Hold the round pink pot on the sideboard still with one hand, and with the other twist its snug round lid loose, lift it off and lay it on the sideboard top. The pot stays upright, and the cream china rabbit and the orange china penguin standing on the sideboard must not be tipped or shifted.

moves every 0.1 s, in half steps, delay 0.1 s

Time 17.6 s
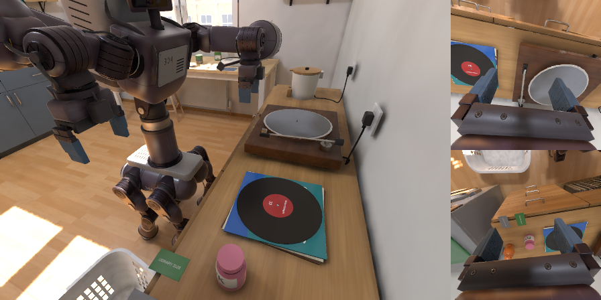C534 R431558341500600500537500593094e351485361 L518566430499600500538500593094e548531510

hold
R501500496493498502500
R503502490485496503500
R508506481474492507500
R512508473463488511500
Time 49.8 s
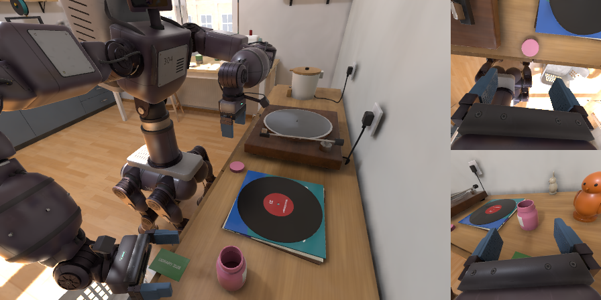C534 R468606305599509505505500400094e387526329 L504587408500600500456500410094e538542487

done
